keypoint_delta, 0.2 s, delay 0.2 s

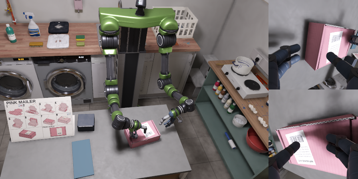R 159 1249 821, 41 90 10, -88 43 -21, 53, tips 0 -36 146, 12 34 147, -12 34 147. L 340 1251 919, -56 79 -26, -71 -61 -34, 53, tips 0 36 146, 12 -34 147, -12 -34 147. Base. Camera 1354, 7 70 71, 100 -9 0

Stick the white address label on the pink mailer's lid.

R382485465519487489508501495t500497500i500504500m500504500 L543464507518518491531512510t500503500i500496500m500496500 B500500500
